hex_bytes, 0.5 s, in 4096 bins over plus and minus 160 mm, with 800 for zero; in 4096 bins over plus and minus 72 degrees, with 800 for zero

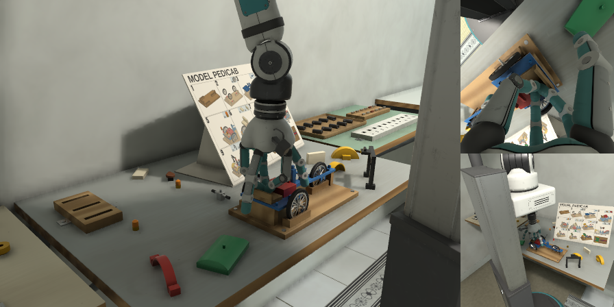R 70 318 733, -2 100 0, -70 -2 71, 0, tips 0 -4 140, 89 -29 145, 4 4 141, -7 3 140, -90 -29 145. Base. Camera 388, 0 31 95, 100 0 0

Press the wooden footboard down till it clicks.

80C80C65F800800800F0F80061396A9007BB75F92B98D93C6EC9729377197AD77A800800800
